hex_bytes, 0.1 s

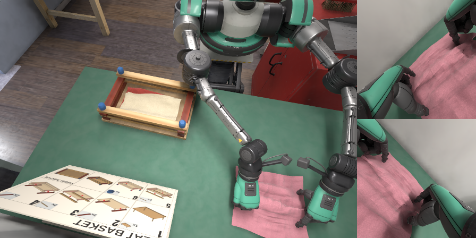R 229 694 68, 0 100 0, 1 0 -100, 28, tips 15 15 127, 16 73 129, 7 44 71, -10 40 63, -21 39 57. L 416 697 37, 0 100 0, 33 0 94, 62, tips 15 6 124, 15 -100 125, 6 -43 74, -9 -40 66, -21 -39 60. Base. Camera 1511, 1 88 48, 100 -1 0

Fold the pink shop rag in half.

800800800800800800ABB7FB7717F77F888B7F68008008118007FF812800800800800800800800800800621800800800800800800800800800800800800800800800800800800
